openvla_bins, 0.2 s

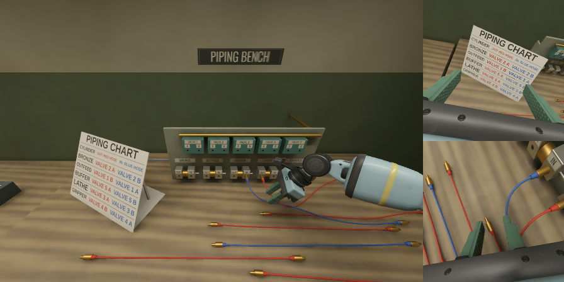R 229 215 550, -49 68 54, 24 -49 84, 34. L -516 38 238, 9 7 99, 99 6 -9, 110. Base. Camera 1402, 0 -87 -49

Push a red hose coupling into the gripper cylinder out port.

128 139 125 128 105 115 78 128 128 128 128 128 128 255 128 128 128
